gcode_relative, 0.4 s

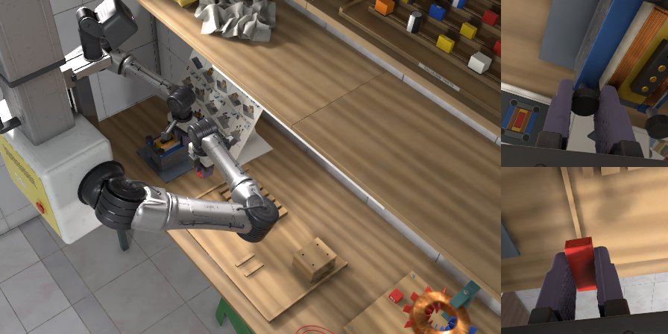R 417 -81 153, 0 0 -100, -6 -100 0, 20. L 483 112 110, 0 0 -100, -13 99 0, 23. Base. Camera -344 -1048 1544, 47 47 -74, 73 -68 3

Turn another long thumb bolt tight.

T1 G91 G1 X0.0 Y0.0 Z0.0 A0.0 B0.0 C0.0 S1.1
T2 G91 G1 X0.2 Y-0.1 Z-0.1 A-0.2 B-0.2 C-17.7 S37.7
